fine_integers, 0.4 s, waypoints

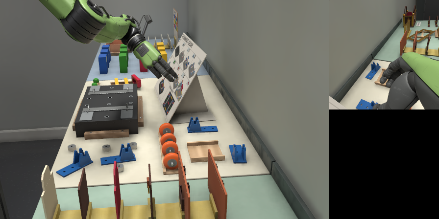R 290 -582 203, 31 -57 -76, -90 -43 -4, 42, tips 15 18 124, 23 75 125, 6 76 125, -10 40 66. Base. Camera -823 -862 566, 89 24 -39, 25 -97 -3
28968,-58199,20272,22481,-14424,8553,4240,1513,1833,12439,2329,7545,12524,596,7602,12522,-997,4025,6624,0,0,0

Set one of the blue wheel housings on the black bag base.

29111,-58058,20265,22528,-14480,8559,4284,1515,1770,12490,2326,7480,12535,592,7609,12518,-995,4065,6583,3,0,-531
